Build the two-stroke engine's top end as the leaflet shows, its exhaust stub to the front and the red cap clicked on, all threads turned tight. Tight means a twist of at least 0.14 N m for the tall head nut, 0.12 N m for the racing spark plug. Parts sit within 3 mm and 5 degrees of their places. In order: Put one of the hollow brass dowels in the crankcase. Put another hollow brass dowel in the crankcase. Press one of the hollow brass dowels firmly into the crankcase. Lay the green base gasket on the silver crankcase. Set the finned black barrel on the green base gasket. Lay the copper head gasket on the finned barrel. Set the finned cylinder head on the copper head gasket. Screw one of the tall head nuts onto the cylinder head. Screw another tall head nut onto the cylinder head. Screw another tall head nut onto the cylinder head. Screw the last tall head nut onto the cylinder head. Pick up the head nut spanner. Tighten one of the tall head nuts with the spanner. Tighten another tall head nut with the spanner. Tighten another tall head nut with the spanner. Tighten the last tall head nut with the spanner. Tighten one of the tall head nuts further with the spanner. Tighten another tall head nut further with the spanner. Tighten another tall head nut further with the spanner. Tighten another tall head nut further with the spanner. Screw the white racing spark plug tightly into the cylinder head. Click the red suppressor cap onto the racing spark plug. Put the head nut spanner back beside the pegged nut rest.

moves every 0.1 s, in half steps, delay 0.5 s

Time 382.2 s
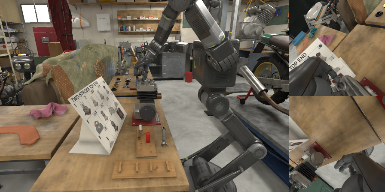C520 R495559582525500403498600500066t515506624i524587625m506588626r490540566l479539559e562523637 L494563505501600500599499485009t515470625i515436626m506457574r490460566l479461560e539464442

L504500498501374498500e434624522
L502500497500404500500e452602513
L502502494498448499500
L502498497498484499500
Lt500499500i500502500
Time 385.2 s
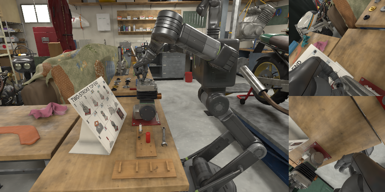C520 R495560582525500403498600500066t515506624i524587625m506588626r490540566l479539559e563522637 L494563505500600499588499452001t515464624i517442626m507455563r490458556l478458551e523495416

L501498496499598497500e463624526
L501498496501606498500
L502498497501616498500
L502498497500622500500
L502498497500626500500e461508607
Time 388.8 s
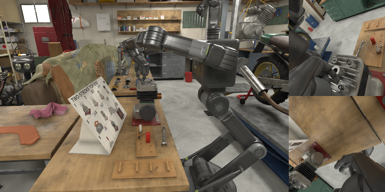C520 R495560582525500403498600500066t515506624i524587625m506588626r490540566l479539559e563522637 L494561505501600500423500563010t515471625i515436626m506457572r490461565l478460558e513504458

L502490409500378500500e539502345
L502508419500378500500e544536341
L502524426500380500500e555556341
L500540430500378500500
L499548434500378500500
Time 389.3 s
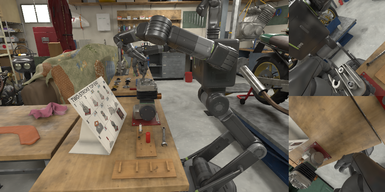C520 R495559582525500403498600500066t515506624i524587625m506588626r490540566l479539559e562522637 L493552489500600500400500505013t515473625i515434626m507457574r490460566l479461560e516496440

L501554438500378500500e596516389
L502554441502380501500e599510405
L502552443502384501500e598502421
L501550445502390501500e587498441
L500546451500400500500
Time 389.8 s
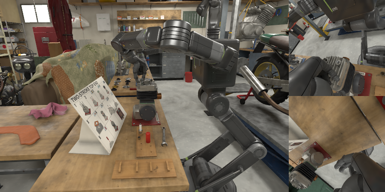C520 R495560582525500403498600500066t515506624i524587625m506588626r490540566l479539559e563523637 L493557471500600499442499419013t515473625i515434626m507457574r490460566l479461560e528502403

L499540456500410500500
L500534461500418500500e538504480
L502536462500420500500e530530477
L500538461500418500500e521554476
L498538457499416502500e514564480
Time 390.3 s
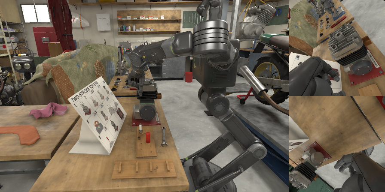C520 R496559582525500403498600500066t515506624i524587625m506588626r490540566l479539559e562522637 L493570458500600500532499405013t515473625i515434626m507457574r490460566l479461560e550505382

L497540452499406502500e506564485
L498548446499392502500e485560497
L497562444499388502500e460542512
L496578449499396502500e443530526
L497598462499422502500e439530529
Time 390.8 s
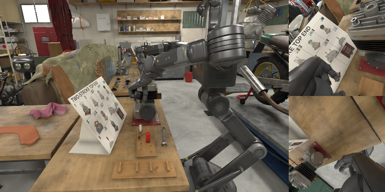C520 R496559582525500403498600500066t515506624i524587625m506588626r490540566l479539559e562522637 L493579449501600500584499446013t515473625i515434626m507457574r490460566l479461560e559508376

L499608477499454502500
L501600491499482502500
L502584497
L501554498
hold
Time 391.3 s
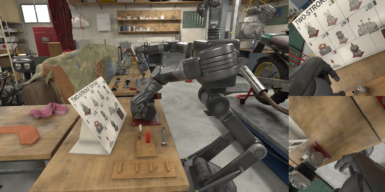C520 R496559582525500403498600500066t515506624i524587625m506588626r490540566l479539559e563523637 L493594437501600501597499526013t515473625i515434626m507457574r490460566l479461560e555520376

hold
L503498499
hold
L501502498
L498514499
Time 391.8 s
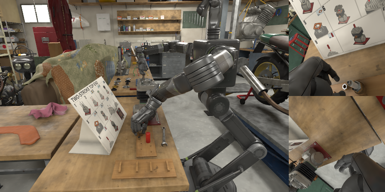C520 R495559582525500403498600500066t515506624i524587625m506588626r490540566l479539559e562523637 L493614435500600500592500538013t515473625i515434626m507457574r490460566l479461560e547529380

L496528499e486506510
L497532501499502497500
L498526499
L501514498500500500500
hold
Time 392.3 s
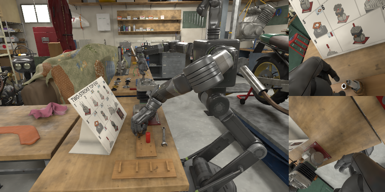C520 R495559582525500403498600500066t515506624i524587625m506588626r490540566l479539559e562523637 L493614435500600500592500538013t515473625i515434626m507457574r490460566l479461560e546530380

hold
hold
Lt500499500i500502500
Lt500495500i500506500
hold
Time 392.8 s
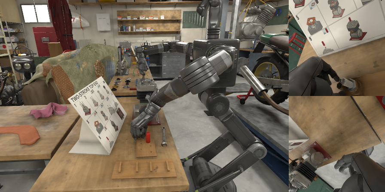C520 R495559582525500403498600500066t515506624i524587625m506588626r490540566l479539559e562522637 L492620435500600500593500538013t515473624i515434626m507457574r490460566l479461560e544531382

Lt500494500i501507500
Lt500494500i501507500
Lt500495500i501508500
L503502499i501509499
Lt500495498i501507497
Lt501491497i502511496m500500498r500500498l500500498
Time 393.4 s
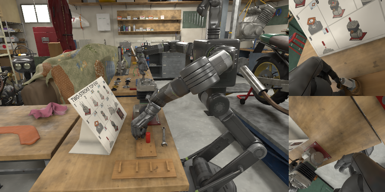C520 R496559582525500403498600500066t515506624i524587625m506588626r490540566l479539559e562522637 L492620435500600500593500538007t515469625i515438626m507457574r490460566l479461560e544531382

Lt501488496i502512495m500500497r500500497
Li502513495m500500497r500500497l501500497
Li502514495m500500497r500500497
Lm500500497r500500497l501499497
Lm500500497r500500497
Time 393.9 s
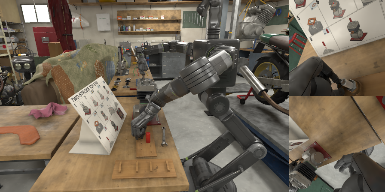C520 R495559582525500403498600500066t515506624i524587625m506588626r490540566l479539559e562522637 L492620435500600500593500538002t515466625i516442627m507457574r490460566l479461560e544531382

hold
Lt502490497m500500497r500500497l500500498
L504500501
L504492501m500500497r500499498l500500498
L504480501
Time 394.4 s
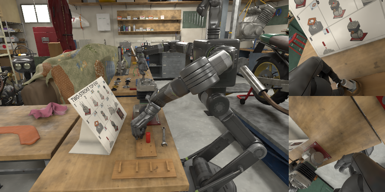C520 R495559582525500403498600500066t515506624i524587625m506588626r490540566l479539559e562522637 L492620435500600500593500538001t515465624i516442626m507457569r490460561l479460555e544531382

L501468498
L501456498t501489497i502513496m500499498r499499499l500499499
L501434498
L503408507500496500500e514460490
L507386522500484500500r500499499l500499499e496448502
L514380543500472500500
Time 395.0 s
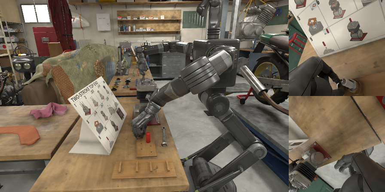C520 R495559582525500403498600500066t515506624i524587625m506588626r490540566l479539559e562522637 L492618435500600500593500538001t515466624i516443626m507456565r491460558l479460552e544531382

L522382566498456499500
L528386580498446499500
L529390588498440499500e405438600
L530390591501440498500e419406614
L531390589500440500500e442368630
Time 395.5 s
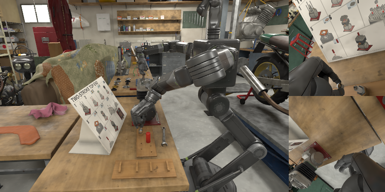C520 R495559582525500403498600500066t515506624i524587625m506588626r490540566l479539559e562523637 L493601436500600500591500541002t515466625i516443626m507455563r490459557l478459551e547524380

L531392589498440499500e470348639
L533404590498440499500e493356645
L534420596500440500500e509374647
L535458597500444500500e516402647
R502498497 L533488593500450500500e510438638
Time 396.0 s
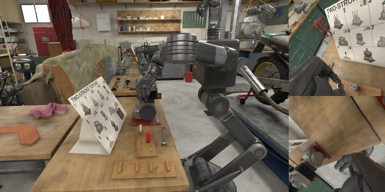C520 R495559582525500403498600500066t515506624i524587625m506588626r490540566l479539559e563523637 L498575454500600500567500574002t515466625i516443626m507455563r490458556l478458551e530509398

L528510580501462498500e499478608
L523512559503472499500
L515510532
L508502510500494500500
hold
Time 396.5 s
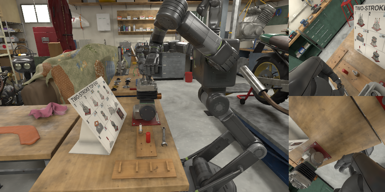C520 R495560582525500403498600500066t515506624i524587625m506588626r490540566l479539559e562522637 L506555476500600499525501597002t515466625i516443626m507455563r490458556l478458551e528478431

L501498498500500500500
L501498498
L502506497
L505516493502500501500
L503522492e498502503
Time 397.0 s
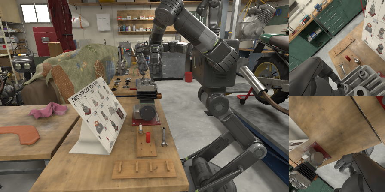C520 R495560582525500403498600500066t515506624i524587625m506588626r490540566l479539559e562522637 L510557489500600500505500600002t515466625i516443626m507455563r490458556l478458551e527476447

L502520494502500501500e500500507
L502514497e502498508
Le499500504
hold
hold
